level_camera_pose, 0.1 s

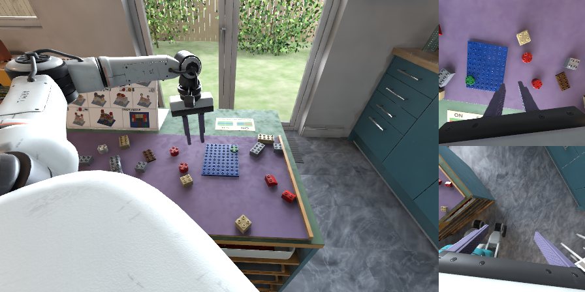R 396 157 -90, 0 100 0, 67 0 -74, 128. L -85 426 526, 0 100 1, -97 1 -25, 36. Base. Head 48 41. Camera 504, 0 66 76, 100 0 0
R599539227500600500567500426128 L479606382500600501403501475036 B500500500 E500500

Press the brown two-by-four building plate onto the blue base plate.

L463606380500600500408500462036
